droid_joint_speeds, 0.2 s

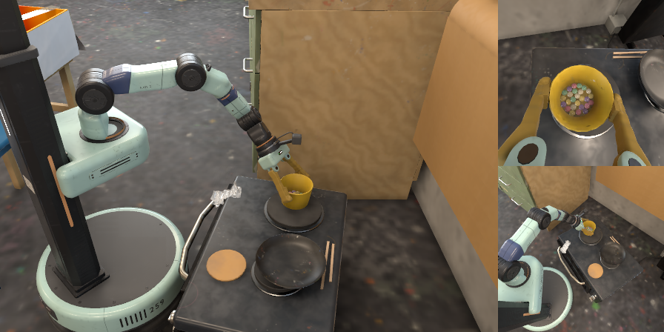R joints 33 75 68 -83 29 -62, 397 -345 66, 14 -66 -74, -98 -21 0, 93. Torso joints 347. Camera -335 -878 809, 57 56 -60, 70 -71 1

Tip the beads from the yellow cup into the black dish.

[0.00, 0.00, 0.00, 0.00, 0.00, 0.00, 0.09, 0.000]
